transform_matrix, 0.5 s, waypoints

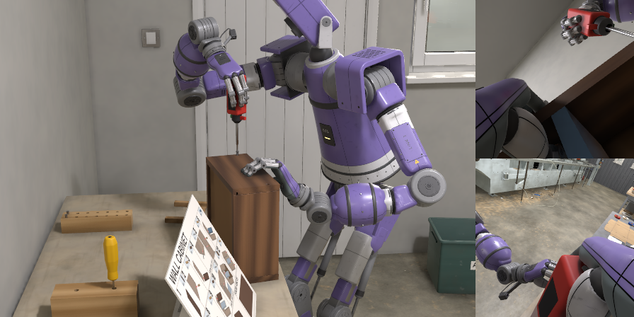R 366 -10 419, -24 10 -97, 23 97 4, 33, tips -3 21 121, 21 65 124, 5 74 126, -15 67 122. L 448 136 252, 94 -33 0, 2 4 -100, 10, tips 15 -35 124, 22 -59 126, 4 -59 125, -14 -59 122. Base. Camera 1387 1432 791, -55 -78 -29, -82 58 -1
right matrix: -0.942 0.232 -0.242 0.366 0.215 0.972 0.096 -0.010 0.258 0.039 -0.965 0.419; gripper: 0.033; thumb: -0.003 0.021 0.121; index: 0.021 0.065 0.124; middle: 0.005 0.074 0.126; ring: -0.015 0.067 0.122
left matrix: -0.329 0.019 0.944 0.448 -0.943 0.042 -0.329 0.136 -0.046 -0.999 0.004 0.252; gripper: 0.010; thumb: 0.015 -0.035 0.124; index: 0.022 -0.059 0.126; middle: 0.004 -0.059 0.125; ring: -0.014 -0.059 0.122
base: 0.000 0.000 0.000

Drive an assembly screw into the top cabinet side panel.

right matrix: -0.937 0.251 -0.241 0.366 0.235 0.967 0.094 -0.010 0.257 0.031 -0.966 0.407; gripper: 0.018; thumb: 0.019 0.071 0.099; index: 0.020 0.040 0.113; middle: 0.004 0.055 0.118; ring: -0.012 0.059 0.119
left matrix: -0.320 0.007 0.947 0.448 -0.946 0.044 -0.320 0.135 -0.043 -0.999 -0.008 0.253; gripper: 0.000; thumb: 0.019 -0.073 0.105; index: 0.020 -0.038 0.117; middle: 0.005 -0.049 0.120; ring: -0.012 -0.054 0.119
base: 0.000 0.000 0.001
